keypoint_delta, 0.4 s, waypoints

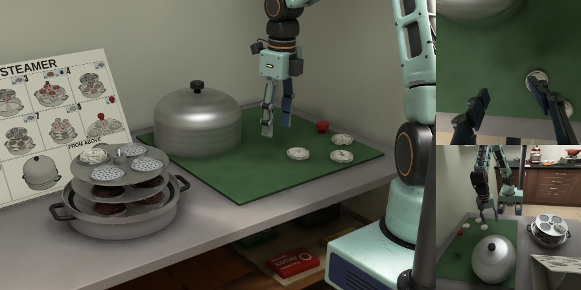R 140 528 1355, -2 100 0, 58 1 81, 72. Base. Camera 636, 0 40 92, 100 0 0

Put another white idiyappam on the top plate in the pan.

R556516533503500500503499500 B500500500
